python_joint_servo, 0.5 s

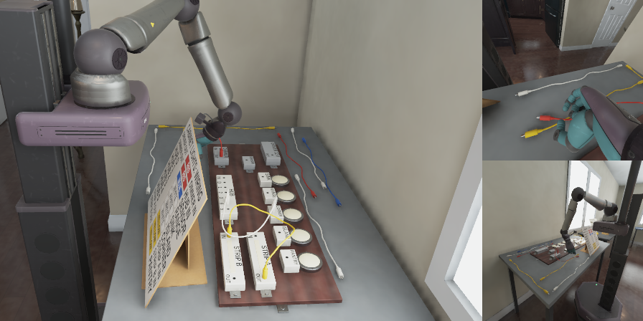R joints -58 76 -25 97 -114 -65 39, 249 235 847, -22 -37 -90, -73 68 -10, 8, tips 17 30 106, 18 64 107, 7 43 74, -10 40 66, -21 39 59. Torso joints 853. Base. Camera 259 -981 1510, 12 88 -46, 99 -11 6
arm.servo_j([-1.016, 1.323, -0.444, 1.685, -1.988, -1.126, 0.680])
arm.gripper.move(0.008)
arm.move_thumb(0.017, 0.030, 0.106)
arm.move_index(0.018, 0.064, 0.107)
arm.move_middle(0.007, 0.043, 0.074)
arm.move_ring(-0.010, 0.040, 0.066)
arm.move_little(-0.021, 0.039, 0.059)
torso.move(0.853)
base.move(0.000, 0.000, 0.000)

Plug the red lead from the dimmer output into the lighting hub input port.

arm.servo_j([-1.037, 1.452, -0.457, 1.483, -2.218, -1.312, 0.661])
arm.gripper.move(0.009)
arm.move_thumb(0.018, 0.030, 0.106)
arm.move_middle(0.007, 0.043, 0.073)
arm.move_ring(-0.010, 0.041, 0.065)
arm.move_little(-0.021, 0.040, 0.060)
